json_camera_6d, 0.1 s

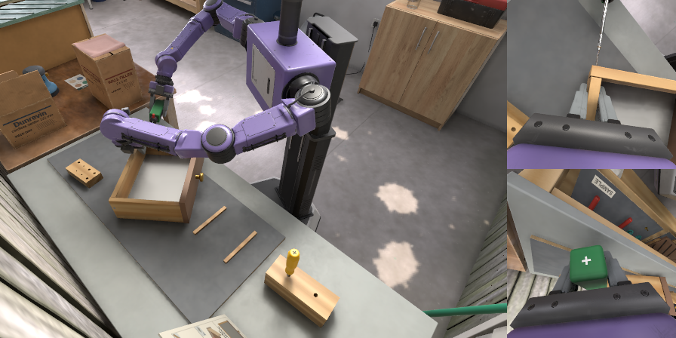R -414 -245 1300, -23 95 21, 97 20 15, 46. L -423 -72 1111, -2 30 95, 100 7 0, 19. Base. Camera 1624, 4 -67 -74
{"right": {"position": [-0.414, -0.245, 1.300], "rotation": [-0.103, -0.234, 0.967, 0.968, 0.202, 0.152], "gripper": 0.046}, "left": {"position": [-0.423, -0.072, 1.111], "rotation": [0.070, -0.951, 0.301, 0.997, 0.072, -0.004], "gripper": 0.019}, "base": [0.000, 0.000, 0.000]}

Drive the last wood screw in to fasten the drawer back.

{"right": {"position": [-0.415, -0.244, 1.296], "rotation": [-0.104, -0.231, 0.967, 0.967, 0.203, 0.152], "gripper": 0.036}, "left": {"position": [-0.423, -0.072, 1.110], "rotation": [0.068, -0.951, 0.300, 0.998, 0.069, -0.008], "gripper": 0.000}, "base": [0.000, 0.000, 0.000]}
